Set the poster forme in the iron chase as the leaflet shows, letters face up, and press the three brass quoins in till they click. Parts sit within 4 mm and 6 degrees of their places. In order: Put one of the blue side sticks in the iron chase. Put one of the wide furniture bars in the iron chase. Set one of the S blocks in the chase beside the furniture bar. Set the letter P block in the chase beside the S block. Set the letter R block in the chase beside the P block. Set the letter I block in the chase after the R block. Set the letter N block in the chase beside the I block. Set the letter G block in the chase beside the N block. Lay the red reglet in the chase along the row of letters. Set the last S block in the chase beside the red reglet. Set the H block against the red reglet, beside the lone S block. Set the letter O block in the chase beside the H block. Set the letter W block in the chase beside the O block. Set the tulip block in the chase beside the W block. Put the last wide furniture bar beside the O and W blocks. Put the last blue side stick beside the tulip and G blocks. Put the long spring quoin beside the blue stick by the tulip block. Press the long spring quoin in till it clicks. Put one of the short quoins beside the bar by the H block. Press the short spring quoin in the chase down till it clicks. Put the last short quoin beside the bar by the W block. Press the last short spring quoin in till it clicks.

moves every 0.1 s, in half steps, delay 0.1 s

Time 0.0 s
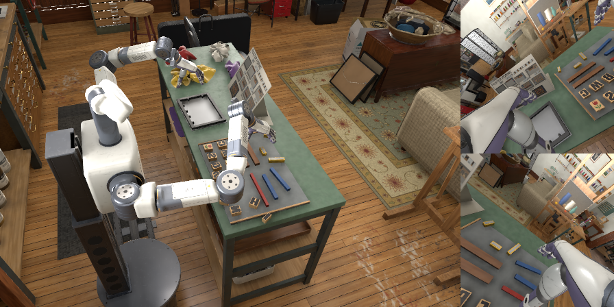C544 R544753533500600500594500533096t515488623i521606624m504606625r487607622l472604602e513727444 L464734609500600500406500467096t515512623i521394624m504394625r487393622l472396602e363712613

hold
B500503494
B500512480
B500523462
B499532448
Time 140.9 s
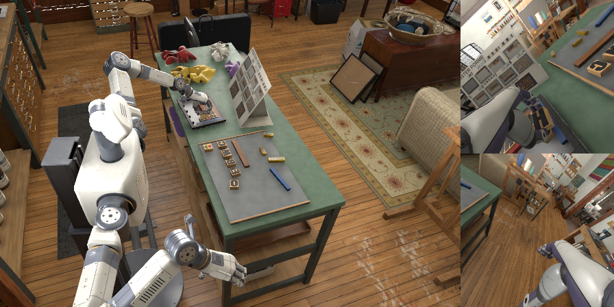C544 R507745373500600500600500508096t515488623i521606624m504606625r487607622l472604602e426729321 L474791634512599503405512472037t514480624i524428626m506428625r490458556l478458551e386702593

L468526565502472499500e507506505
L486534531502486499500e509514508
L498530508e507514508
Le505508504
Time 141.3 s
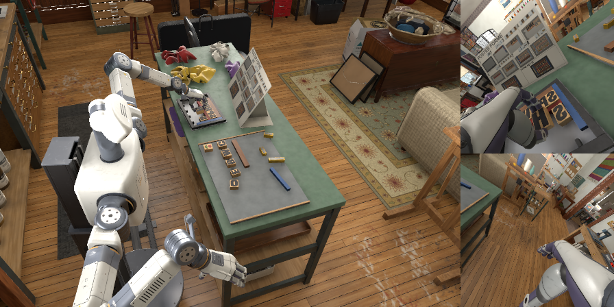C544 R508745373500600500600500508096t515488623i521606624m504606625r487607622l472604602e426729321 L470797643512599505409513460037t514480624i524428626m506428625r490458556l478458551e387705594

L500502500501500502500
hold
hold
L502506499497498499500
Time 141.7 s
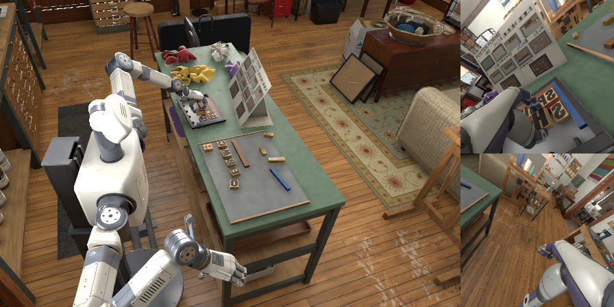C544 R508745373500600500600500508096t515488623i521606624m504606625r487607622l472604602e426729321 L470797643512599505409513460037t514480624i524428626m506428625r490458556l478458551e388704594

L501514502495498499500
L501526502
L500534500497500499500
L505530497
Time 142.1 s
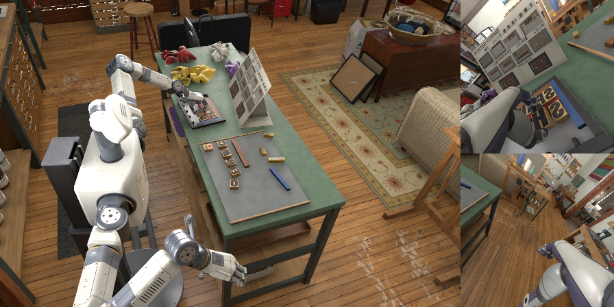C544 R508745373500600500600500508096t515488623i521606624m504606625r487607622l472604602e426729321 L470801643512599503410512459037t514480624i524428626m506428625r490458556l478458551e388708596

L507518496t501486498i499506499m500506499r500499500
L505508497t500495500i500502500m500502500
L501502497501500497500t500501500i500499500m500499500r500501500
L496498498505500488500t500503500i500497500m500497500r500501500
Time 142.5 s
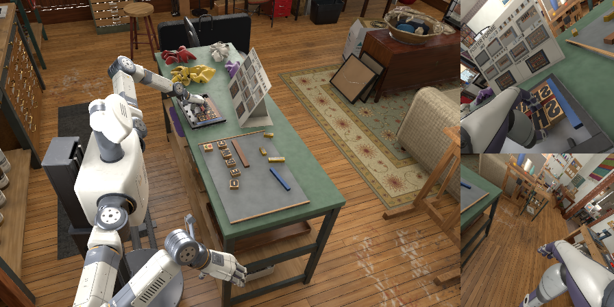C544 R508745373500600500600500508096t515488623i521606624m504606625r487607622l472604602e426729321 L471804642513599503410513459040t514481625i524427626m507427626r490458556l478458551e389710596

L495496499510500478500t500504500i500496500m500496500
L498496501510500481500
L509500504i500497500r500501502l500502502
L512502505501500497500t501500500r500501506l500501503
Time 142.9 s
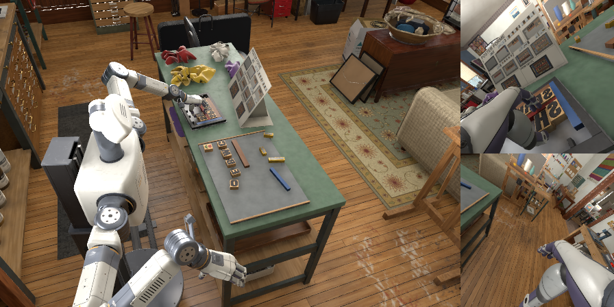C544 R507745373500600500600500508096t515488623i521606624m504606625r487607622l472604602e426729321 L471803642524597508412525460047t514485625i524423626m507423626r490459556l478458551e381717595

Ll501502506
Ll501501504
Lr500500502
Lr500500502l500500502
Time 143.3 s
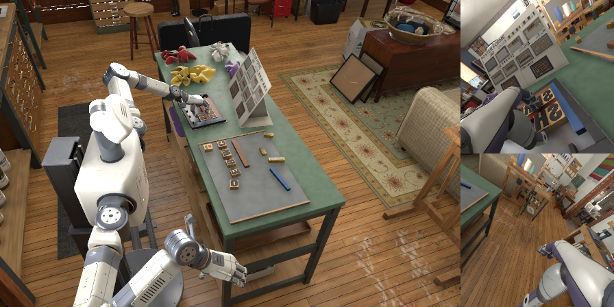C544 R507745373500600500600500508096t515488623i521606624m504606625r487607622l472604602e426729321 L473803643524597508412525460047t515484625i524422626m507423626r490459562l478460556e381718596

Li500501500r500500502
L502500499r500500502l500500502
L500492500499500505500r500500502
L501482502496500514500
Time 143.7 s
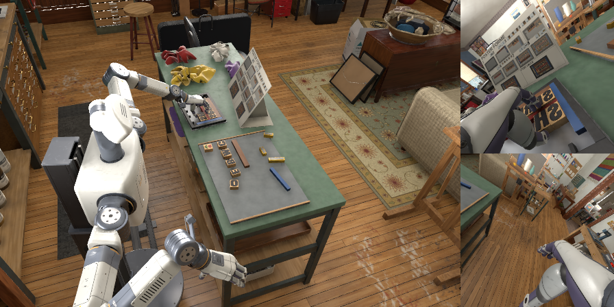C544 R508745373500600500600500508096t515488623i521606624m504606625r487607622l472604602e426729321 L473803643523597507412524460047t515484625i524423626m507423626r490459565l478460558e382717596

L501474502495500519500l501500501
L508464493492502523500
L513450483491508528500e561420490
L523450459491518528500t500501500i500499500m500498500
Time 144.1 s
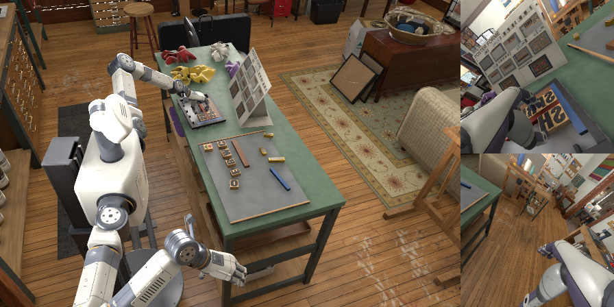C544 R508745373500600500600500508096t515488623i521606624m504606625r487607622l472604602e426729321 L473796641508600502408508461047t515484625i524423626m507423626r490459566l479460559e393701595

L533466421497534518500
L543482387499550505500t500502500i500498500m500498500
L546492372500556500500
L546498372500556500500
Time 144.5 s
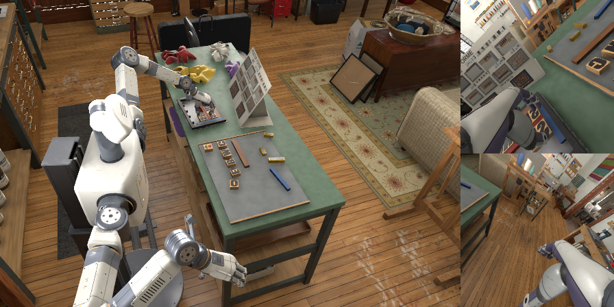C544 R508745373500600500600500508096t515488623i521606624m504606625r487607622l472604602e426729321 L481791621500600501401500490050t515486625i524421626m507420626r490459566l479460559e396696593

L546502372498556501500e506520510
L547502371497558499500
L548500372499558498500
L547500373499556498500
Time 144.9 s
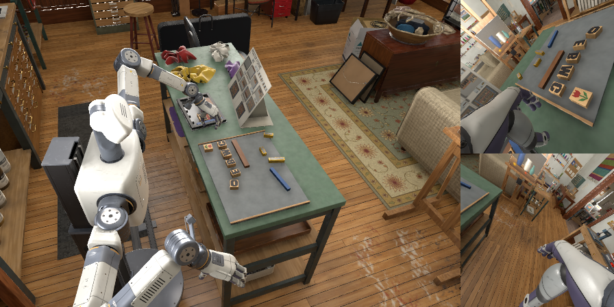C544 R508745373500600500600500508096t515488623i521606624m504606625r487607622l472604602e426729321 L490791596500600501404500529051t515486625i524421626m507420626r490459566l479460559e399700595

L548500372498556501500
L546500376498554501500e543562526
L538500395498546501500e540576525
L533500409497540499500e531608526
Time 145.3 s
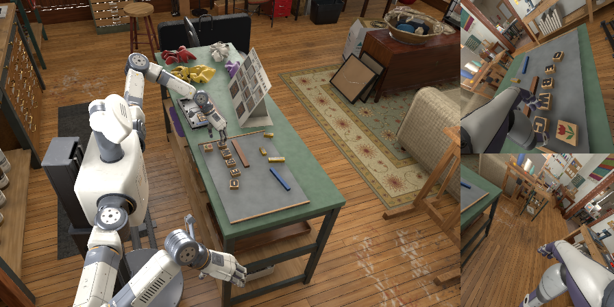C544 R508745373500600500600500508096t515488623i521606624m504606625r487607622l472604602e426729321 L499791571499600500421499562051t515486625i524421626m507420626r490459566l479460559e408711600

L528500421499536498500e523660524
L525500432499530498500e521702509
L524500442499524498500l500501500
L523500445500524500500
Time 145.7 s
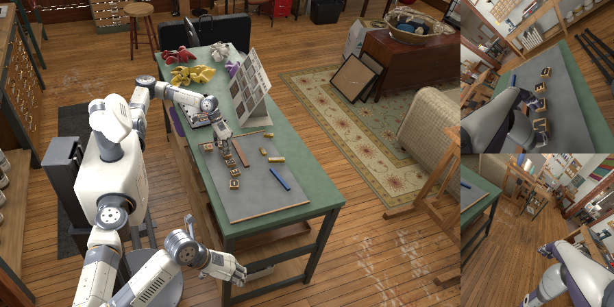C544 R507745373500600500600500508096t515488623i521606624m504606625r487607622l472604602e426729321 L504791557500600500437501577051t515486625i524421626m507420626r490459566l479461559e413745602

L523500440500526500500
L529500418500536500500
L538500395500546500500
L547500378500554500500
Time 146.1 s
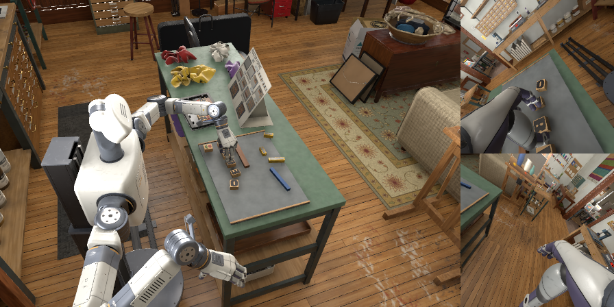C544 R507745373500600500600500508096t515488623i521606624m504606625r487607622l472604602e426729321 L510791541500600500457501590051t515486625i524421626m507420626r490459566l479461559e430764595

L548500375501554502500
L542504385500550500500
L533510402500542500500
L521522437500528500500
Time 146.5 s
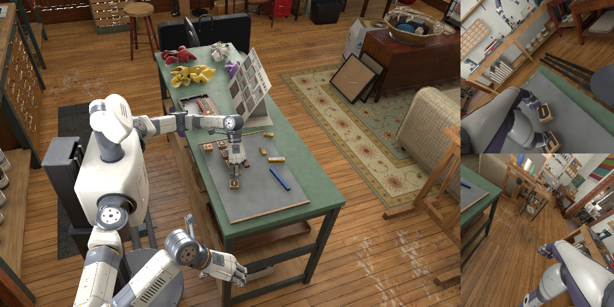C544 R508745373500600500600500508096t515488623i521606624m504606625r487607622l472604602e426729321 L518792518500600500491500600051t515486625i524421626m507420626r490459566l479461559e454772580

L509532472
L501528495499502498500
L499512503499500498500
L499502503
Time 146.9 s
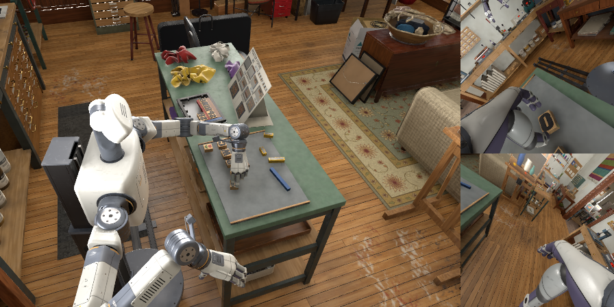C544 R508745373500600500600500508096t515488623i521606624m504606625r487607622l472604602e426729321 L520797514500600500496500600051t515486625i524421626m507420626r490459566l479461559e456774577

L500500500
hold
L500504500
L498518501
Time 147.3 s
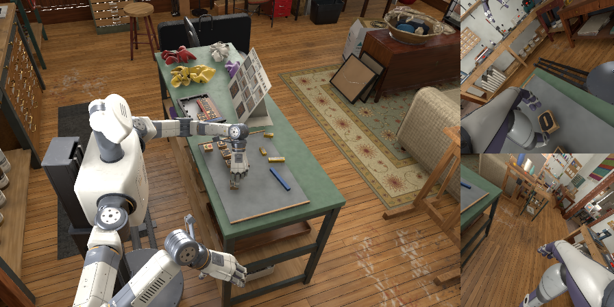C544 R508745373500600500600500508096t515488623i521606624m504606625r487607622l472604602e426729321 L520797514500600500496500600051t515486625i524421626m507420626r490459566l479461559e456774577

L499530503t500495500i500506500m500506500
L499534503500498500500
L500528500t500495500i500506500m500506500
Lt500495500i500507500m500506500
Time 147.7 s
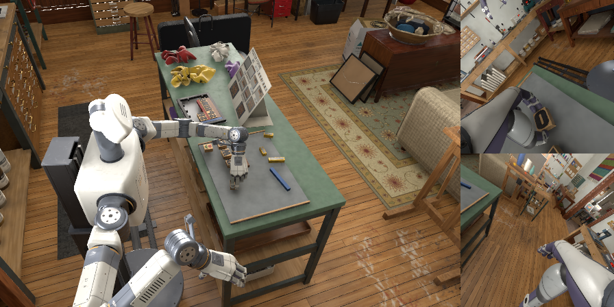C544 R508745373500600500600500508096t515488623i521606624m504606625r487607622l472604602e426729321 L520803515500600500495500600041t515482625i524426626m507426626r490459566l479461559e454776577

L500504500t500500499i500507500m500506500
Lt500495499i500503499m500502499
Lt501486498i499504498m499504498r500500498l500499498
Lt502479496i499506498m499505497r500500497l501500497
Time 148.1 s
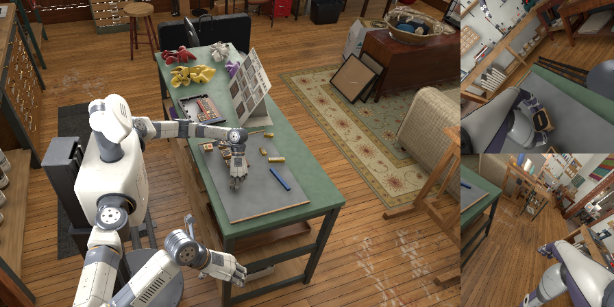C544 R508745373500600500600500508096t515488623i521606624m504606625r487607622l472604602e426729321 L520803515500600500496500600039t515482624i524429626m506428625r490459565l479461559e454777577

Li499508498m500507497r500500497l501499497
Li499510498m500509497r500500497l501499497
Lr500500497
Lr500500497l500500498
